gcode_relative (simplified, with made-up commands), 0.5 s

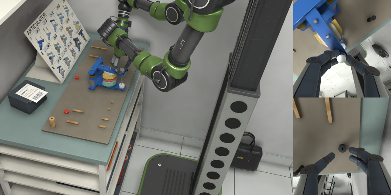R 481 -395 928, 0 0 -100, 1 -100 0, 34, tips 0 -26 146, 12 25 147, -12 25 146. L 396 -81 994, 0 1 -100, -70 -71 -1, 14, tips 0 17 145, 12 -15 146, -12 -15 146. Base. Camera 102 1089 1947, 10 -72 -68, -97 -21 8

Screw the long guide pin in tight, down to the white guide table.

T1 G91 G1 X0.6 Y-0.2 Z-0.5 A0.0 B0.0 C0.0 S33.8
T2 G91 G1 X0.2 Y-0.4 Z0.5 A0.0 B-0.1 C29.8 S21.1
T2 M100 (thumb) 0.0 9.6 2.3
T2 M100 (index) 0.0 -8.6 1.0
T2 M100 (middle) 0.0 -10.5 2.1
